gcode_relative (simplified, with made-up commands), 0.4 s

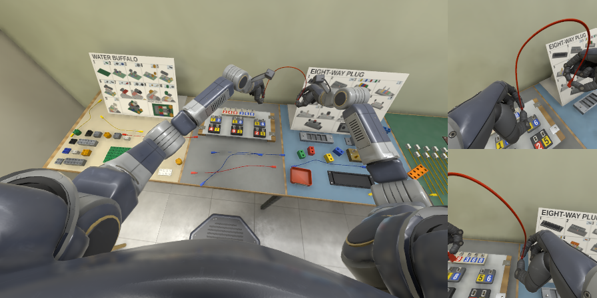R 656 -269 229, 20 47 -86, 95 -29 6, 0, tips 19 35 107, 20 55 109, 6 45 63, -10 43 56, -22 42 51. L 656 -119 228, -6 -47 -88, -99 17 -3, 0, tips 18 -35 106, 19 -55 108, 7 -45 63, -10 -43 56, -22 -42 51. Base. Camera 101 5 731, 49 5 -87, 9 -100 0

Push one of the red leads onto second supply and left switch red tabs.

T1 G91 G1 X0.2 Y1.4 Z0.4 A0.0 B0.0 C0.0 S0.0
T2 G91 G1 X0.0 Y0.0 Z0.0 A0.0 B0.0 C0.0 S0.0
